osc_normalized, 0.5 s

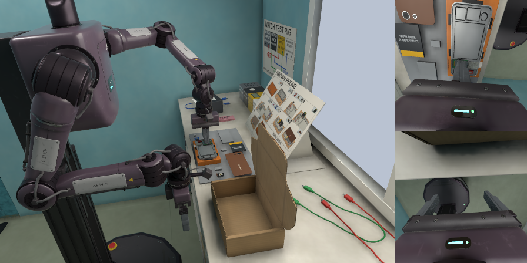R 292 -185 753, 0 0 -100, 0 -100 0, 110. L 438 159 806, 0 0 -100, -100 4 0, 0. Base. Camera 276 -855 1395, 11 88 -47, 98 -17 -8

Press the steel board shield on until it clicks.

[-0.002, -0.001, 0.001, 0.000, 0.000, 0.000, -1.00, -0.006, -0.003, -0.055, 0.000, 0.000, 0.000, 1.00, 0.000, 0.000, 0.000]
